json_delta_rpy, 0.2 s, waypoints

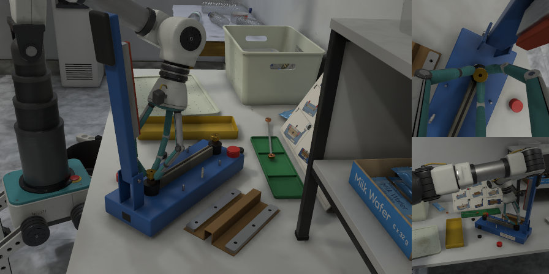R 117 -725 799, -31 -14 -94, -31 95 -4, 19, tips 0 -16 198, 15 7 199, -13 9 199. Base. Camera -184 -1440 1282, 46 76 -45, 87 -50 4

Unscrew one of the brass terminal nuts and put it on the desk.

{"arm": {"position": {"x": -1.1, "y": -0.3, "z": -0.3}, "rotation": {"roll": 10.8, "pitch": 2.1, "yaw": 31.6}, "grip": 0.02, "thumb": {"thumb_x": 0.0, "thumb_y": 9.3, "thumb_z": -2.7}, "index": {"index_x": -13.2, "index_y": -6.9, "index_z": -5.0}, "middle": {"middle_x": 13.2, "middle_y": -7.8, "middle_z": -5.0}}, "base": {"forward": -0.1, "left": -0.1, "turn_left": 0.0}}
